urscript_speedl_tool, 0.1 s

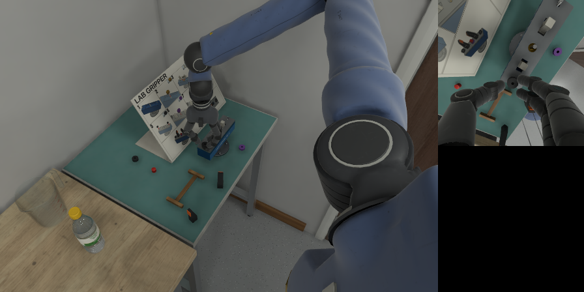R -53 943 829, 1 100 0, 100 -1 -9, 22, tips 0 -23 176, 15 21 178, -15 22 178. Base. Camera 1071, 0 76 65, 100 0 0

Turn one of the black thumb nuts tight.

speedl(in_tool([-0.008, -0.003, 0.001, -0.01, 0.01, -1.79]), a=5)
rq_move(218)
set_thumb([0.000, 0.000, 0.000])
set_index([0.000, 0.000, 0.000])
set_middle([0.000, 0.000, 0.000])
set_base([0.000, 0.000, 0.00])
